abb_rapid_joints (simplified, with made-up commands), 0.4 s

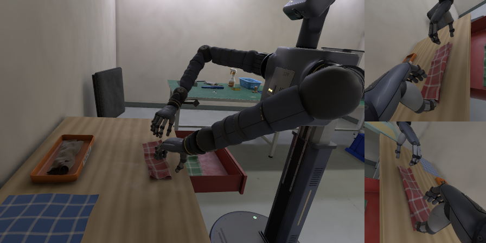R joints 96 48 -132 103 -19 -3 106, 541 -134 862, 17 23 -96, 59 76 29, 60, tips 15 9 124, 21 84 126, 4 84 125, -12 85 122, -28 87 109. L joints 97 43 -133 104 -13 -7 104, 540 103 862, 17 -23 -96, -59 76 -28, 60, tips 15 -9 124, 21 -84 125, 4 -84 125, -13 -85 122, -27 -86 110. Torso joints 694. Base. Camera 650 769 1279, -19 -91 -36, -98 17 9
T_ROB_R: MoveAbsJ [96.3,47.9,-131.7,103.5,-19.3,-2.7,106.4], v10, fine, tool0;
T_ROB_R: g_MoveTo 60.1;
T_ROB_R: Set_thumb [14.8,9.1,124.4];
T_ROB_R: Set_index [20.8,84.1,125.7];
T_ROB_R: Set_middle [3.8,84.4,125.2];
T_ROB_R: Set_ring [-12.3,84.6,122.1];
T_ROB_R: Set_little [-27.5,87.0,109.0];
T_ROB_L: MoveAbsJ [96.8,42.8,-132.6,104.2,-13.5,-7.2,104.2], v10, fine, tool0;
T_ROB_L: g_MoveTo 60.1;
T_ROB_L: Set_thumb [15.4,-9.0,124.0];
T_ROB_L: Set_index [20.9,-84.1,125.3];
T_ROB_L: Set_middle [4.1,-84.0,125.4];
T_ROB_L: Set_ring [-12.6,-84.7,121.6];
T_ROB_L: Set_little [-27.3,-86.5,109.6];
Set_torso [694.1];
Set_base [0.0,0.0,0.0];

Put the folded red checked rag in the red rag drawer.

T_ROB_R: MoveAbsJ [98.4,41.4,-132.8,93.7,-19.8,13.6,104.4], v100, fine, tool0;
T_ROB_R: g_MoveTo 59.8;
T_ROB_R: Set_thumb [14.8,9.2,124.5];
T_ROB_R: Set_index [20.8,84.3,125.7];
T_ROB_R: Set_middle [3.8,84.6,125.2];
T_ROB_R: Set_ring [-12.2,84.7,122.1];
T_ROB_L: MoveAbsJ [100.5,35.9,-136.0,95.3,-13.1,7.8,102.8], v100, fine, tool0;
T_ROB_L: g_MoveTo 59.8;
T_ROB_L: Set_thumb [15.4,-9.1,124.1];
T_ROB_L: Set_index [20.9,-84.3,125.2];
T_ROB_L: Set_middle [4.1,-83.5,125.3];
T_ROB_L: Set_ring [-12.5,-84.9,121.6];
T_ROB_L: Set_little [-27.3,-86.3,109.7];
Set_base [0.1,0.0,0.0];
